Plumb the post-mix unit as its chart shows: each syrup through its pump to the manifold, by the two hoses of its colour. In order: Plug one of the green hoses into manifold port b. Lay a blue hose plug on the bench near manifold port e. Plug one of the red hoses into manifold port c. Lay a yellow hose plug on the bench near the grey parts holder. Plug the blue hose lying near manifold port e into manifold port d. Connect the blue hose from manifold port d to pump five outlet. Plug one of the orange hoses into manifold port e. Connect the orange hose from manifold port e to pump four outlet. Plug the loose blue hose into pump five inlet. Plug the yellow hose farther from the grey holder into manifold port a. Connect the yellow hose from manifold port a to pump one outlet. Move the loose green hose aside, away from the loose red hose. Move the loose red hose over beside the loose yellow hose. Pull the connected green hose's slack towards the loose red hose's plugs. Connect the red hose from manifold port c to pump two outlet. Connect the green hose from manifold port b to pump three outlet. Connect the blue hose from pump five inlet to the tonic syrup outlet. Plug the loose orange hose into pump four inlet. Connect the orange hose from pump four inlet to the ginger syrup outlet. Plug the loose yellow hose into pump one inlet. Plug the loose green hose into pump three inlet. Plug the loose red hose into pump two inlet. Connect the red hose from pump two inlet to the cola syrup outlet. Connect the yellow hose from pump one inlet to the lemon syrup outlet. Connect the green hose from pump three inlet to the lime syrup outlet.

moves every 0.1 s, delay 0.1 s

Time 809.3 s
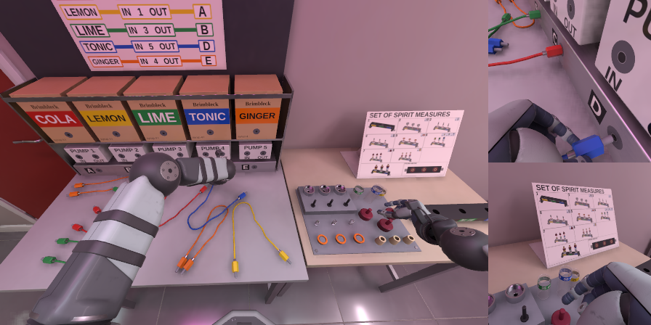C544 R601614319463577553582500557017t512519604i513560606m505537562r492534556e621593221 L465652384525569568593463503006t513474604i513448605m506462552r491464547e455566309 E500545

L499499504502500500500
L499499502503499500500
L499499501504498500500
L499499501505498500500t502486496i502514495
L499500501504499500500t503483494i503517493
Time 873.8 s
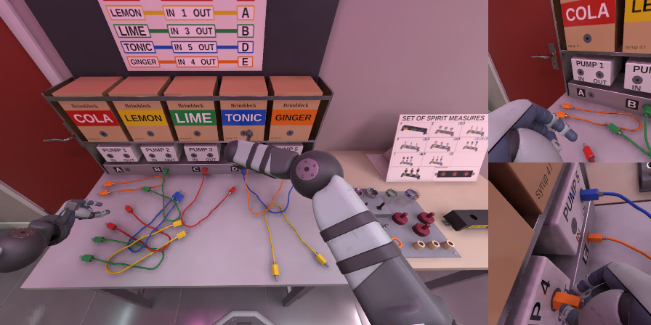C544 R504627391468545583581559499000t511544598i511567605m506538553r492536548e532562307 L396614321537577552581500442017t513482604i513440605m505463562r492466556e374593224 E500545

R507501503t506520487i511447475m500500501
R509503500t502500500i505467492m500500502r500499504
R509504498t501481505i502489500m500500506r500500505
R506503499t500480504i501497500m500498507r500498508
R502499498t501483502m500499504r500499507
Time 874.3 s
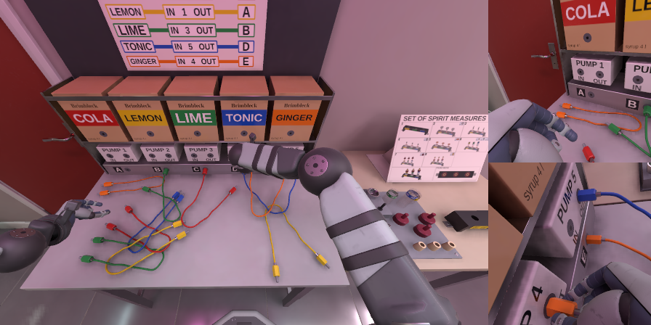C544 R507629389468543584581559501006t513529603i512558606m506537557r492535551e536561306 L396614320537577552581500442017t513482604i513440605m505463562r492466556e374593223 E500545

R501494490499499500500t500490501m500500502r500499506
R501489482497498500500t500498500i501501499m500500502
R501485474496496500500i501499499
R501483467495496500500m500500502r500500499
R501487458496497500500i500499500r500500498
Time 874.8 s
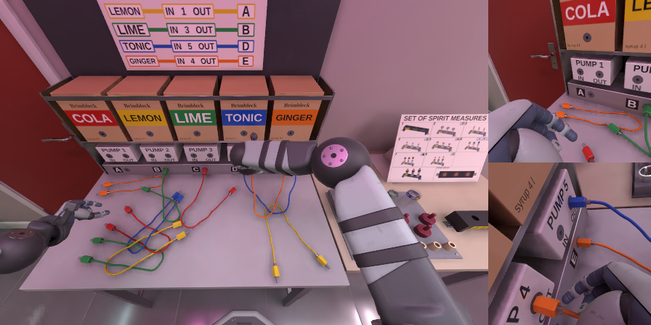C544 R507624380464547581581559502017t513518605i513560605m506536562r492534558e541554305 L396614320538577552581500442017t513482604i513440605m505463562r492466556e375593222 E500545

R499491450497498500500
R498495445e500478491
R497497444499500500500e487472485
R498498443e479469480
R499498445499501499500e480477483
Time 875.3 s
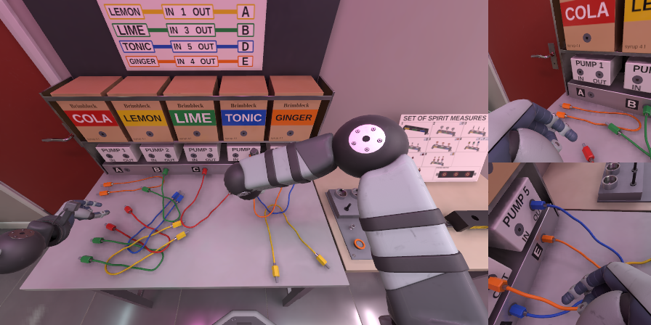C544 R505621353462550578581559501017t513519605i513559605m506536562r492534556e543541300 L396614320537577552581500442017t513482604i513440605m505463562r492466556e374593222 E500545

R499499456e485487489
R500500470499500500500e488490490
R501500485e492493493
hold
hold
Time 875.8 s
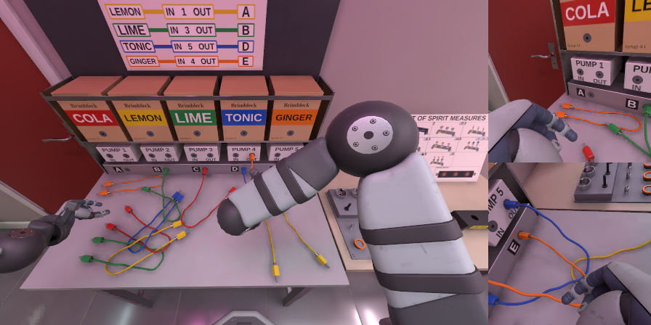C544 R504621336462551577581559501017t513519605i513559605m506536562r492534556e536533294 L396614320537577552581500442017t513482604i513440605m505463562r492466556e375593223 E500545

hold
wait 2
R501499498
R500499498
hold
hold
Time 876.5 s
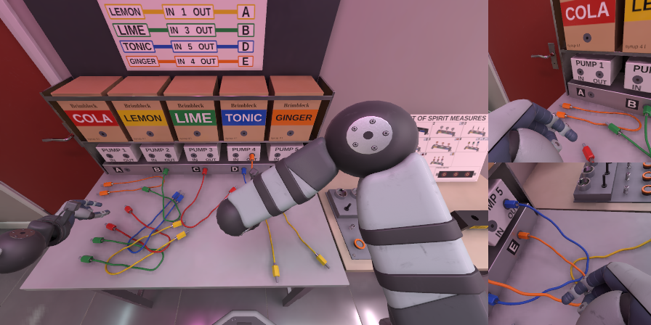C544 R504621336463551577581559500017t513519605i513559605m506536562r492534556e536533294 L396614320537577552581500442017t513482604i513440605m505463562r492466556e375593223 E500545

hold
hold
R503499500
R505497501499499500500
R507494503
R509492505500498499500e514498502
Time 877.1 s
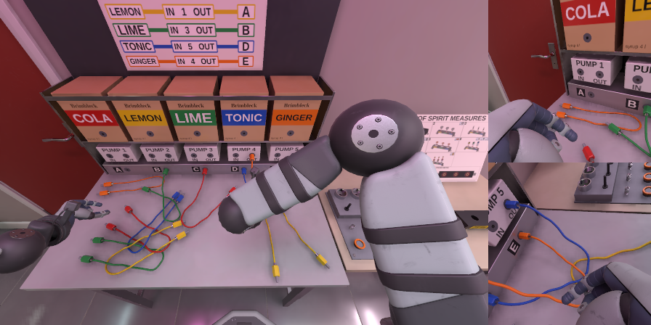C544 R505620337462552576581559500017t513519605i513559605m506536562r492534556e537532294 L396614320537577552581500442017t513482604i513440605m505463562r492466556e375593223 E500545

R512491507500497498500e519499503
R515489508499496498500e524498502
R517487509499495498500e528497501
R520486510500494498500e532497500
R523485510500494498500e536498498
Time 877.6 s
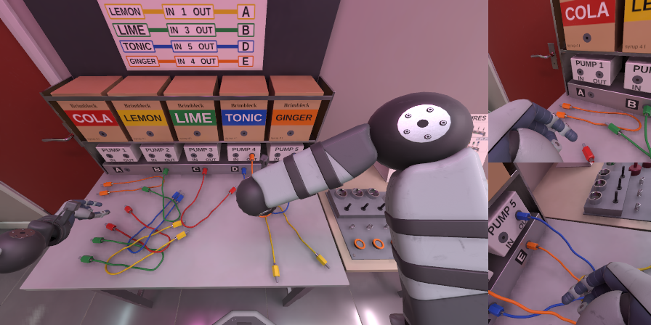C544 R512614341458554573583556506017t513519605i513559605m506536562r492534556e548531294 L396614320537577552581500442017t513482604i513440605m505463562r492466556e375593223 E500545

R526484510500494497500e539500497
R529483509500493497500e542501494
R532483509500492496500e545503491
R535483507501492496500e547506489
R538485505501492496500e548509486
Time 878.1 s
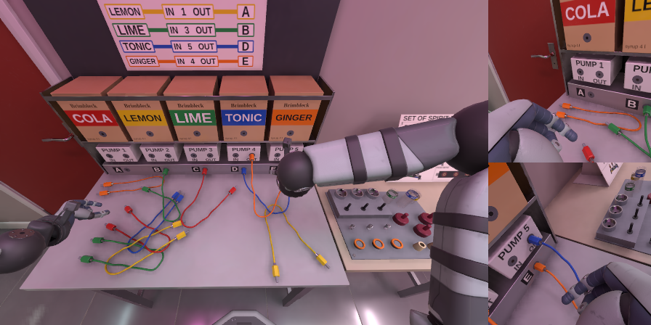C544 R527606347453557567585551517017t513519605i513559605m506536562r492534556e570530291 L396614320538577552581500442017t513482604i513440605m505463562r492466556e374593223 E500545

R540486503502492495500e548511482
R542487501502492494500e547515479
R542489499502492494500e546518476
R543491497502492494500e545522473
R544494494503492494500e541525470
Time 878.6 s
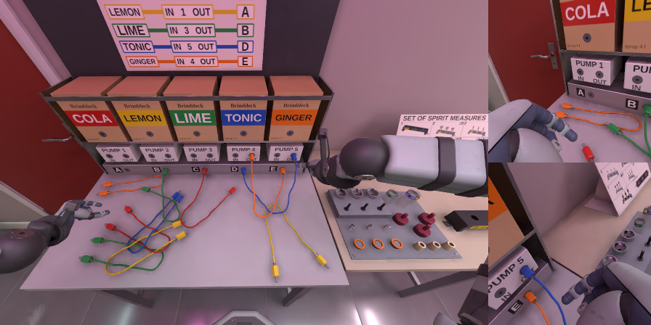C544 R548599348449560561586541531017t513519605i513559605m506536562r492534556e596537280 L396614320537577552581500442017t513482604i513440605m505463562r492466556e374593222 E500545

R544496491503493493500e539527467
R542499488502493493500e534529466
R541500487502494492500e531531465
R539503485503494492500
R538506483502494492500
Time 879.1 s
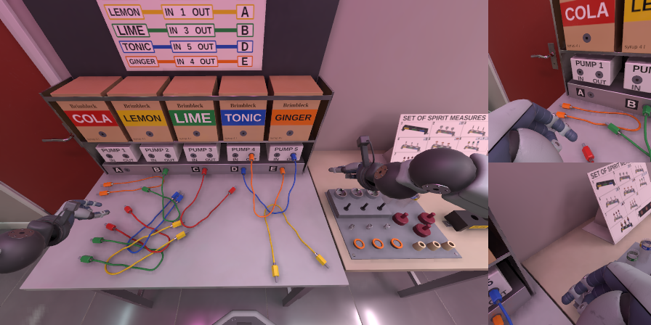C544 R571598343449564558585528544017t513519605i513559605m506536562r492534556e616552262 L396614320537577552581500442017t513482604i513440605m505463562r492466556e374593223 E500545

R535508482502495492500
R532509481502496492500
R529510480501496492500
R526511481501497492500
R523512481501497492500
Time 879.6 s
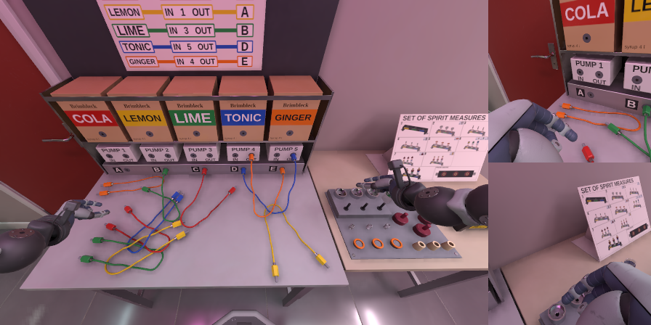C544 R589603333454569556584514552017t513519605i513559605m506536562r492534556e624571243 L396614320537577552581500442017t513482604i513440605m505463562r492466556e374593223 E500545

R519512482500497493500
R517511483500498494500
R514510485500498495500
R512509486500499495500
R509508488500499496500
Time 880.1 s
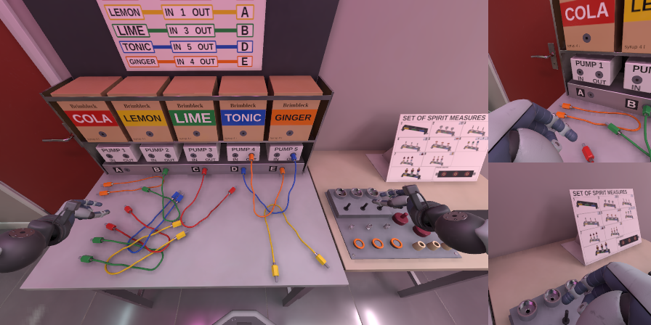C544 R599610324460574554583504555017t513519605i513559605m506536562r492534556e624587229 L396614320537577552581500442017t513482604i513440605m505463562r492466556e374593223 E500545

R507507490499499497500
R505505492499499497500
R504504494
R502502496
hold
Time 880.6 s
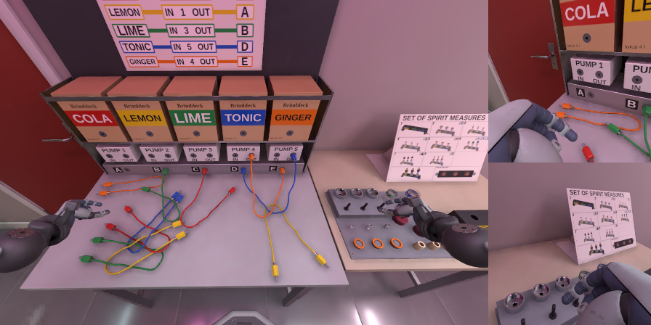C544 R602613320464577553583500556017t513519605i513559605m506536562r492534556e622593223 L396614320537577552581500442017t513482604i513440605m505463562r492466556e374593223 E500545

hold
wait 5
B499499500
B493492501
R500500499 B483481501
B474469502
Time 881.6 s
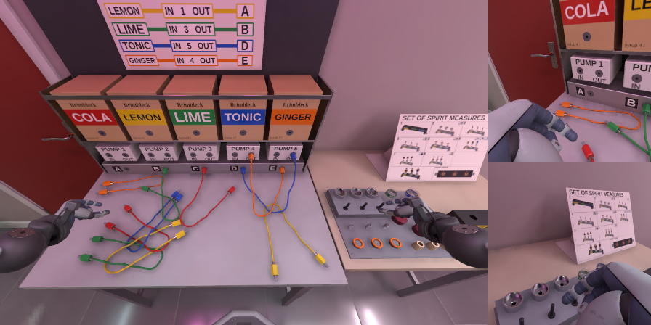C545 R603613319464577553583500556017t513519605i513559605m506536562r492534556e622593222 L396615320538577552581499442017t513482604i513440605m505463562r492466556e375593222 E500545

B467462502
B464458502
B464458502
B468462503
B474471502
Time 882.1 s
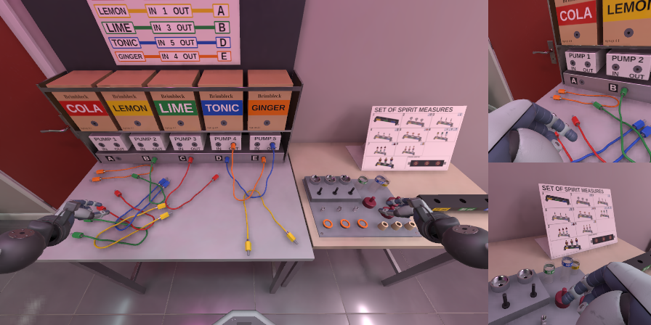C544 R602613320463576553583500556017t513519605i513559605m506536562r492534556e618594226 L395614320537577552581500442017t513482604i513440605m505463562r492466556e371593226 E500545

B484481501
B494493500
hold
hold
hold
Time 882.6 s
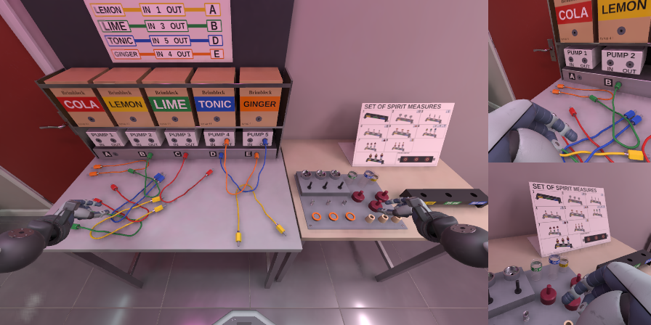C544 R601613320464577553583500556017t513519605i513559605m506536562r492534556e622593224 L395614320537577552581500442017t513482604i513440605m505463562r492466556e374593223 E500545

hold
hold
hold
hold
hold
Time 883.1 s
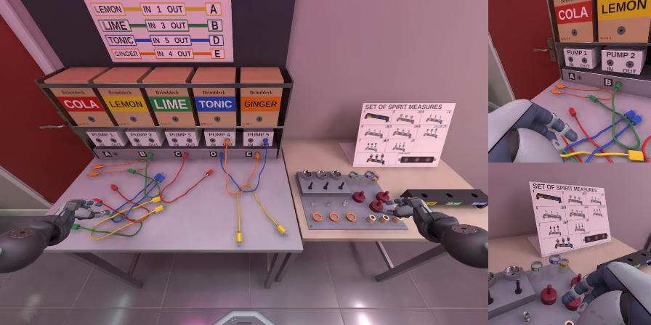C544 R602613320464577553583500556017t513519605i513559605m506536562r492534556e621593223 L395614320537577552581500442017t513482604i513440605m505463562r492466556e373593223 E500545

L500507514500499498500t500498500i500501500
L503514529500497496500t500495500i500504500
L504522542499496495500
L504527549499495494500t500496500i500504500
L503530553499494493500t500496500i500505500
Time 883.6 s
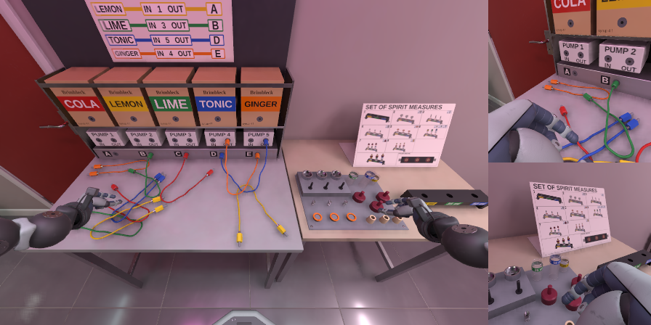C544 R602613320464577553583500556017t513519605i513559605m506536562r492534556e622593223 L397620332539575553583495445012t513478604i513443605m505463562r492466556e371586232 E500545

L503530553499493492500
L504530551500493492500t499497500i500505500
L505530548500493492500t499496500i500505500
L504532542500494493500i500505500e522496554
L504533534501495494500t500496500e521508545
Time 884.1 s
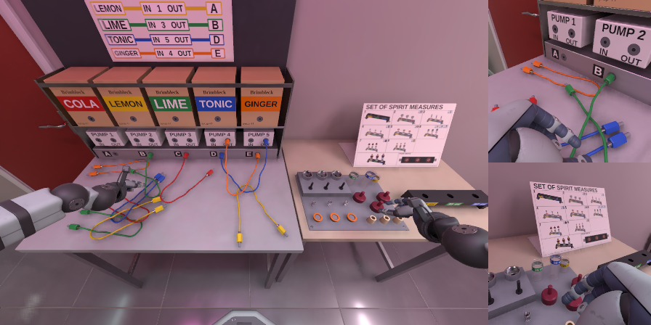C544 R602613320464577553583500556017t513519605i513559605m506536562r492534556e622593223 L399638362543570556588481456003t512472604i513450606m505463562r492466556e376566264 E500545

L503528521501496495500t501494498i501506498
L502520511t502481492i504519491m500500498r500500498
L500510504500499499500t500499500i500499500m500501500r500501500
Lt500501501i500499501m500500498r500500498
Lm500500498
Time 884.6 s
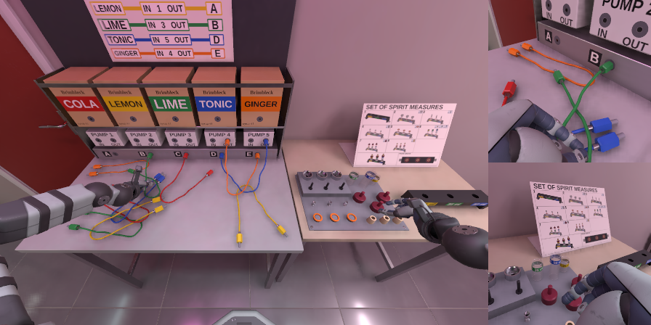C544 R602613320464577553583500556017t513519605i513559605m506536562r492534556e621594222 L400649371545568559589476460000t513466603i514456604m505464562r492467555e384570278 E500545

Lt501493497i501508497
L501500500t500501501i500497501m500500502r500500502
L502501507i499496501m500500502
L504503514
L506505520m500500501
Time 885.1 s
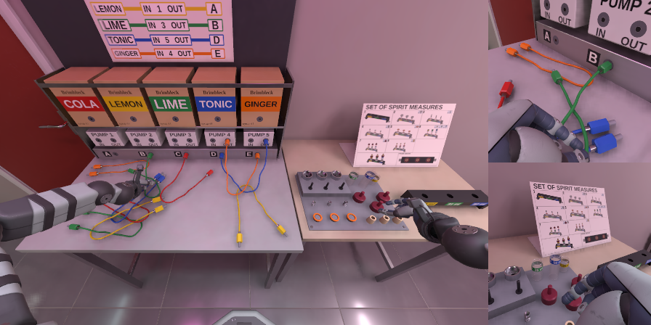C544 R602613320464577553583500556017t513519605i513559605m506536562r492534556e622594223 L401650373545568559589476460000t513468604i514453605m505463562r492466555e385570280 E500545

L507506523499500500500
L506504520
L504502513t500502500i500498500
L502501505t500506500i499495500
Lt500509500i499492500
